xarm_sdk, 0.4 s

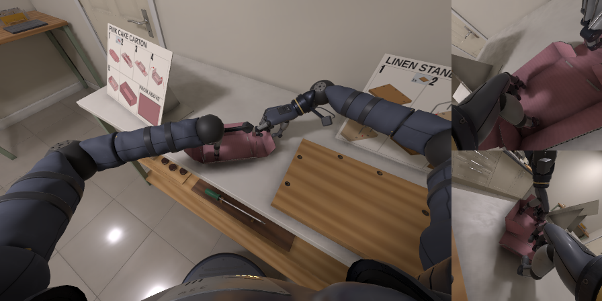R 539 -186 38, -1 24 -97, -6 97 24, 20, tips 17 24 104, 17 73 108, 6 44 74, -10 40 66, -21 39 60. L 528 2 15, 0 -1 -100, -100 -7 0, 51, tips 14 -1 124, 14 -91 125, 6 -44 72, -10 -41 64, -21 -39 58. Base. Head -4 53. Camera 120 -6 517, 61 -4 -79, -7 -100 0
right.set_servo_cartesian([538.8, -185.5, 37.9, 166.3, 0.2, -176.6])
right.set_gripper_position(173)
right.move_thumb(16.8, 23.7, 103.8)
right.move_index(16.9, 72.9, 107.9)
right.move_middle(6.2, 43.5, 73.9)
right.move_ring(-9.7, 40.2, 66.2)
right.move_little(-21.3, 39.2, 59.7)
left.set_servo_cartesian([528.4, 1.9, 15.3, -179.9, -0.5, -86.2])
left.set_gripper_position(456)
left.move_thumb(13.7, -0.9, 124.4)
left.move_index(14.5, -91.1, 124.9)
left.move_middle(6.1, -43.7, 72.3)
left.move_ring(-10.0, -40.9, 64.1)
left.move_little(-21.4, -39.4, 58.1)
base.move(0.0, 0.0, 0.0)
head.move(-4.1, 52.7)

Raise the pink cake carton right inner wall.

right.set_servo_cartesian([541.9, -193.9, 32.1, 168.7, 0.1, -176.5])
right.set_gripper_position(191)
right.move_thumb(15.9, 21.7, 106.4)
right.move_index(16.9, 73.1, 107.9)
right.move_middle(6.2, 43.5, 74.0)
right.move_ring(-9.8, 39.8, 65.5)
right.move_little(-21.3, 39.2, 59.0)
left.set_servo_cartesian([527.3, 3.8, -0.6, -179.9, 0.1, -86.2])
left.set_gripper_position(436)
left.move_thumb(14.7, -2.3, 124.7)
left.move_index(15.3, -90.9, 125.2)
left.move_middle(6.1, -43.7, 72.5)
left.move_ring(-10.0, -41.0, 64.1)
left.move_little(-20.9, -39.4, 57.6)
